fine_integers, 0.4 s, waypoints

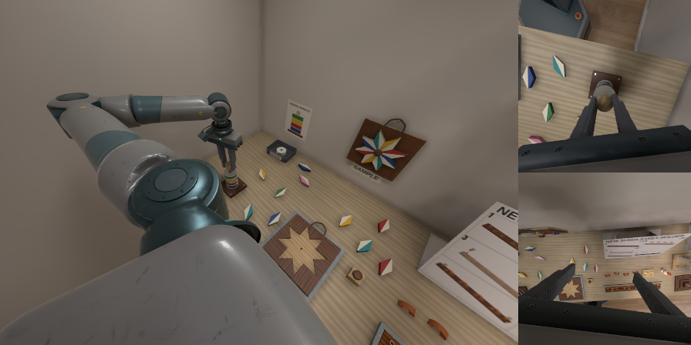R 723 -39 528, 0 0 -100, 0 -100 0, 128. L 250 594 145, 0 0 -100, -54 84 0, 33. Base. Head 60 46. Camera 94 73 658, 35 59 -72, 86 -50 0
72267,-3912,52753,31398,4,-30,12800,25020,59409,14498,8905,-30104,62,3250,0,0,0,10416,8078

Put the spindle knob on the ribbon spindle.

72267,-3899,52743,31404,5,-16,12800,25107,59433,13782,8873,-30098,52,0,1,-3,-1,10391,8060
